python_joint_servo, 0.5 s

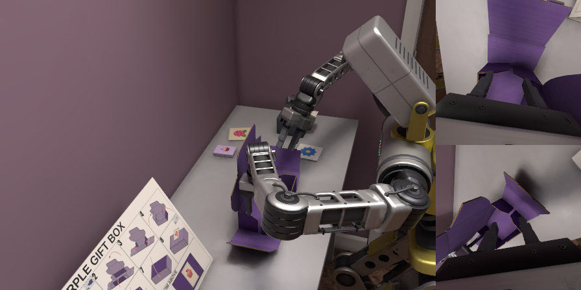R joints 116 58 -106 128 -84 59 -70, 396 -126 143, 30 38 -88, -56 -67 -48, 45. L joints 106 39 -106 109 -79 82 -23, 405 139 80, -2 0 -100, 100 -1 -2, 63. Torso joints 312. Base. Camera 132 1065 960, 33 -77 -55, -94 -34 -7
right.servo_j([2.024, 1.005, -1.850, 2.231, -1.467, 1.035, -1.219])
right.gripper.move(0.045)
left.servo_j([1.855, 0.685, -1.843, 1.908, -1.371, 1.424, -0.409])
left.gripper.move(0.063)
torso.move(0.312)
base.move(0.000, 0.000, 0.000)

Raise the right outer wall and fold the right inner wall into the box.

right.servo_j([1.902, 1.367, -1.915, 2.255, -1.733, 0.885, -2.049])
left.servo_j([1.825, 0.683, -1.860, 1.892, -1.381, 1.407, -0.423])
left.gripper.move(0.064)
torso.move(0.311)
